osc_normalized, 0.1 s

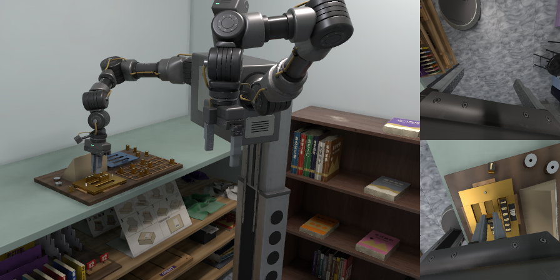R 472 -336 87, 11 5 -99, 42 -91 0, 14. L 383 505 419, 0 0 -100, 0 100 0, 110. Base. Camera 888 1362 762, -46 -84 -30, -88 47 4

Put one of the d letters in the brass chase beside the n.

[-0.001, 0.002, -0.019, 0.000, 0.000, 0.000, 1.00, 0.000, 0.000, 0.000, 0.000, 0.000, 0.000, -1.00, 0.000, 0.000, 0.000]
